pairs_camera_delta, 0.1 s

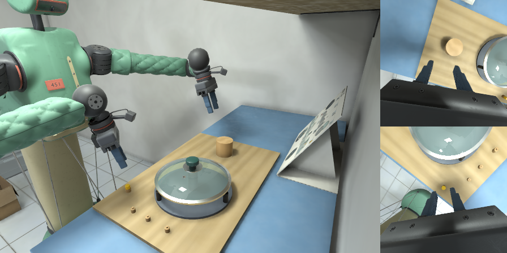R -210 106 707, 29 85 45, 30 37 -88, 32. L 97 -77 962, 30 92 23, -47 36 -81, 50. Base. Camera 1325, -3 -92 -39

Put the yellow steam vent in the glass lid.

R: position x=-13 y=+33 z=+15 rotation rx=+0.2 ry=-1.9 rz=-1.8 | L: position x=+0 y=+1 z=+0 rotation rx=+0.1 ry=+0.0 rz=+0.1 | base forward=+0 left=+0 turn_left=+0.0
